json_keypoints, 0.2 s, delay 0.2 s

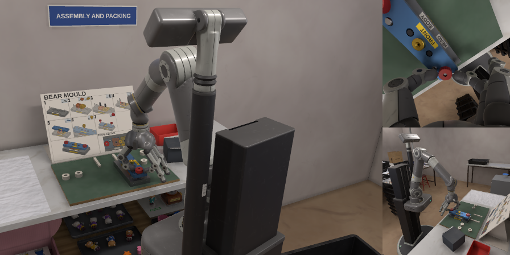R 467 -50 66, 0 0 -100, -80 -60 0, 33, tips 0 -30 158, 30 103 173, 0 26 160, -30 103 173. Base. Camera -639 729 812, 68 -63 -38, -66 -75 6
{"arm": {"points": [467.3, -49.3, 186.3, 488.6, -33.6, 66.2, 446.3, -65.5, 66.3], "thumb": [0.0, -30.4, 158.0], "index": [30.3, 102.9, 173.1], "middle": [0.0, 26.0, 160.3], "ring": [-30.3, 102.7, 173.0]}, "base": [0.0, 0.0, 0.000]}

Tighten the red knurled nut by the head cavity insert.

{"arm": {"points": [468.2, -49.9, 186.1, 471.0, -22.9, 66.1, 465.9, -77.3, 66.1], "thumb": [0.0, -30.0, 158.0], "index": [30.3, 116.9, 163.5], "middle": [0.0, 28.0, 160.3], "ring": [-30.3, 120.8, 160.4]}, "base": [0.0, 0.0, 0.001]}
